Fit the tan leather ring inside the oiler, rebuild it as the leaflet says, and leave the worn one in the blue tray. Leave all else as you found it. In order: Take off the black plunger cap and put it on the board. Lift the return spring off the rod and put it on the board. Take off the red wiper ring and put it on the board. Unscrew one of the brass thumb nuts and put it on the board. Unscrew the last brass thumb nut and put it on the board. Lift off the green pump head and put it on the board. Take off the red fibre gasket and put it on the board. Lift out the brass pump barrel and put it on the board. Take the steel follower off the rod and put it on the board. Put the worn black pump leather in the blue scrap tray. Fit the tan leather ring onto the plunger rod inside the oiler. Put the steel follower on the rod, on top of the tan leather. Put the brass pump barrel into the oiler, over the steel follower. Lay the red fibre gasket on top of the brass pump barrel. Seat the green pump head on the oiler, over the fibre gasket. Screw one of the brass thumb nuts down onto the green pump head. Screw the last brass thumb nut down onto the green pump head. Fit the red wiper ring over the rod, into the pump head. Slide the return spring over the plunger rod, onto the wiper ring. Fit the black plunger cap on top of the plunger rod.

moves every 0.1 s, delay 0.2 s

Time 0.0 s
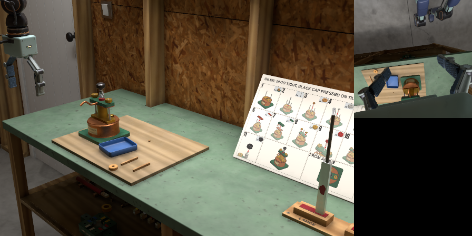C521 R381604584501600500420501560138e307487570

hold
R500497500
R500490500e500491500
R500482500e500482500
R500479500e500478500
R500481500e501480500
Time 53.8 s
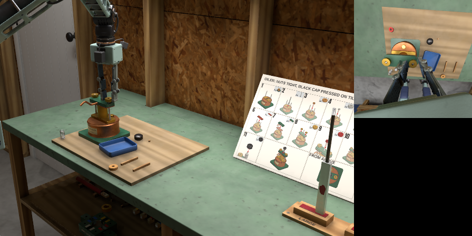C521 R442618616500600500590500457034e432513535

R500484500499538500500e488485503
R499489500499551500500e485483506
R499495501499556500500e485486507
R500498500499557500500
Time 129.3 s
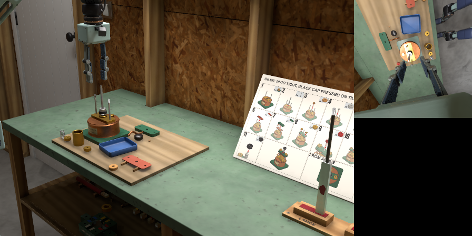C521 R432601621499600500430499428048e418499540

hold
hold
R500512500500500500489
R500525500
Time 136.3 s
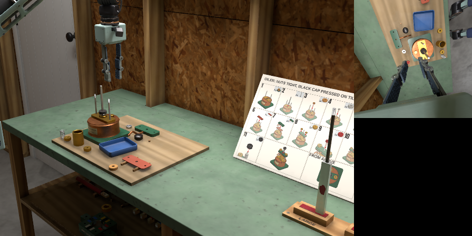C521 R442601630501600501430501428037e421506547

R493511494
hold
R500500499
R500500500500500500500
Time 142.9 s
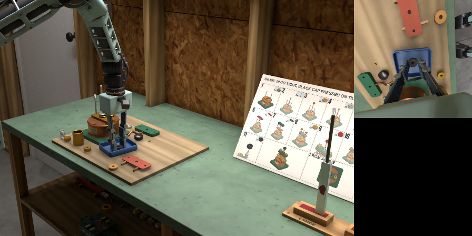C521 R452653590500600500430500428027e436518533

hold
hold
hold
R500494500
R500487500
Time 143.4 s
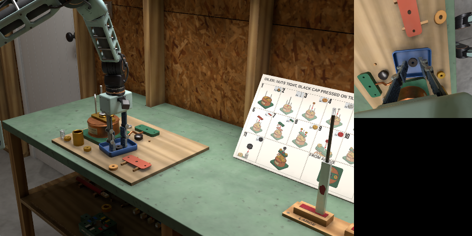C521 R452653590500600500430500428037e436518533

R500484500
R500485498500501500500
R500489493500505500500
R501493485500511500500
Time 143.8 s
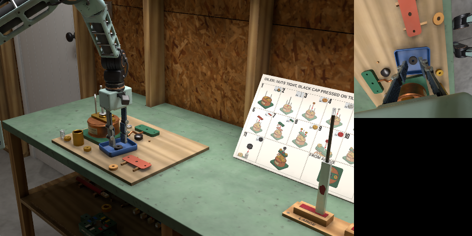C521 R452649590500600500430500428037e435515532

R501496473500518501500
R501497462500524501500
R501498456500528500500
R500499456499529500500
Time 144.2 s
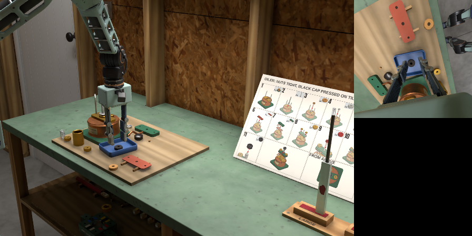C521 R452645584500600500420500440037e432510528

R501500457499528501500
R501501459499526501500e494491482
R501503469500519500500
R501503479500512500500
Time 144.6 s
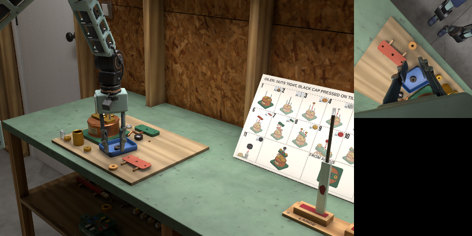C521 R453644565500600500402500479037e428502521

R500502491499505500500
R500501497499502500500
hold
hold
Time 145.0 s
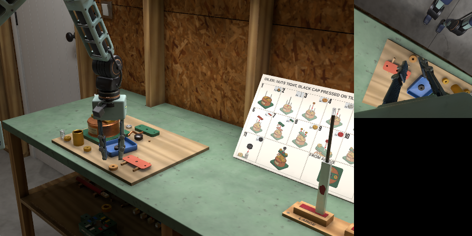C521 R453645555500600501400500499037e426501516

R500511501
R500521501
R500521500
R500514500
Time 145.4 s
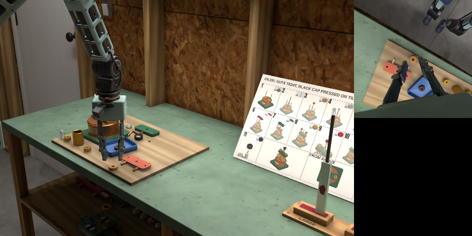C521 R453647555500600500400500499037e427502518

R500508499
R500502500
hold
hold
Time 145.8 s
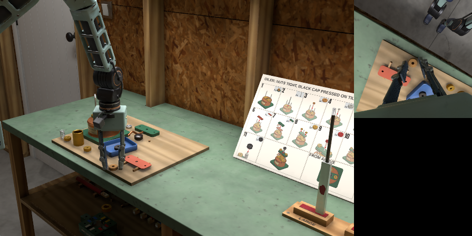C521 R453654555500600500400500499037e431506521

R500500500500500500463
hold
hold
hold
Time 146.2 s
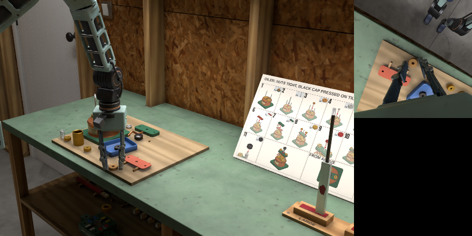C521 R453654555500600500400500499036e430506521

hold
hold
R500498500
R500489500
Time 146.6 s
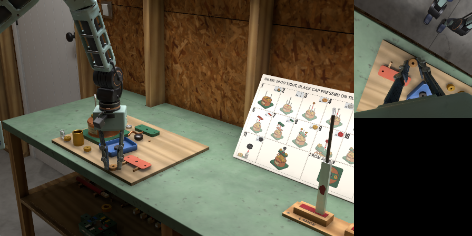C521 R453654555500600500400500499027e430506521

R500478501
R499465504
R498455508
R496452513500498501500
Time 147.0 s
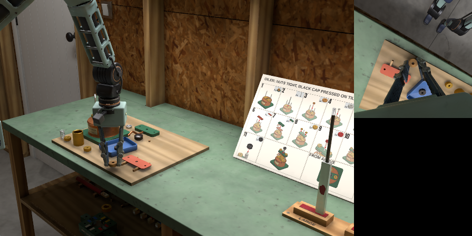C521 R453649555500600500400500499027e428503519

R494453519500496501500
R493458525500493501500
R492461531500489501500
R491465536500485500500
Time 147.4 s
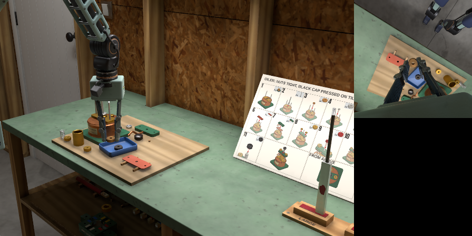C521 R451629561501600500400501496027e417492514

R489469541500483500500e496497508
R488474543500483501500
R489478544500484501500
R487481547500484500500
